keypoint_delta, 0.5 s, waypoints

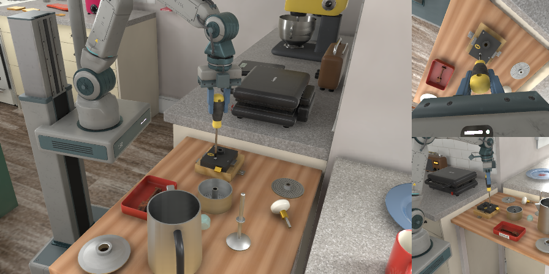R 46 432 932, 0 100 -2, 97 0 23, 31. Base. Camera 1493, 1 49 87, 100 -3 0

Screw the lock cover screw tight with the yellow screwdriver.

R502508500507500525486500476 B500500500
